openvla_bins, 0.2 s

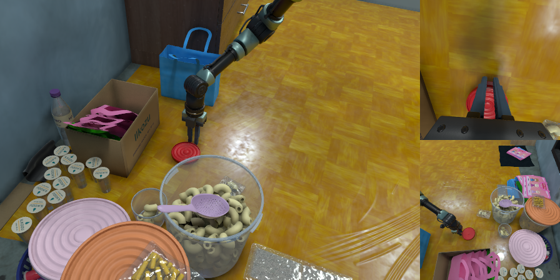R -63 3 1132, -7 73 68, 93 29 -22, 14. Camera 800, 7 -72 -69

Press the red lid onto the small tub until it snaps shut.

128 119 118 128 128 128 0
